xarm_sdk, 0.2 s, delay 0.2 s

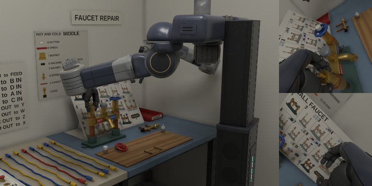R 491 -302 1092, 0 0 -100, 100 -5 0, 30, tips 15 24 124, 24 69 126, 6 69 125, -10 40 66, -21 39 60. L 558 -7 999, 0 0 -100, -10 99 0, 23, tips 14 -27 124, 25 -65 126, 6 -66 125, -10 -41 62, -21 -39 56. Base. Camera -394 1158 1380, 50 -84 -20, -86 -51 0
right.set_servo_cartesian([490.6, -302.2, 1092.5, 180.0, -0.2, 87.2])
right.set_gripper_position(263)
right.move_thumb(15.0, 24.1, 124.4)
right.move_index(23.6, 68.8, 125.7)
right.move_middle(6.0, 68.9, 125.4)
right.move_ring(-9.7, 40.3, 66.3)
right.move_little(-21.4, 38.9, 59.7)
left.set_servo_cartesian([558.0, -7.2, 998.6, 179.9, -0.1, -174.2])
left.set_gripper_position(207)
left.move_thumb(13.7, -27.1, 124.1)
left.move_index(24.8, -64.7, 125.7)
left.move_middle(5.8, -66.4, 125.0)
left.move_ring(-9.6, -40.5, 62.3)
left.move_little(-20.7, -39.2, 56.4)
base.move(0.0, 0.0, 0.0)

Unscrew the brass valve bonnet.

right.set_servo_cartesian([490.7, -302.8, 1092.4, 180.0, -0.2, 87.2])
right.set_gripper_position(265)
right.move_thumb(15.2, 23.9, 124.4)
right.move_index(23.3, 69.0, 125.6)
right.move_middle(6.5, 69.3, 125.3)
right.move_ring(-9.8, 40.6, 66.3)
right.move_little(-20.4, 38.9, 59.7)
left.set_servo_cartesian([558.0, -6.6, 999.0, 180.0, -0.1, -137.7])
left.set_gripper_position(74)
left.move_thumb(17.8, -48.9, 117.1)
left.move_index(21.8, -51.7, 121.6)
left.move_middle(5.9, -55.4, 120.9)
left.move_ring(-9.5, -40.5, 58.3)
left.move_little(-20.7, -39.8, 53.0)
base.move(0.1, 0.0, 0.0)
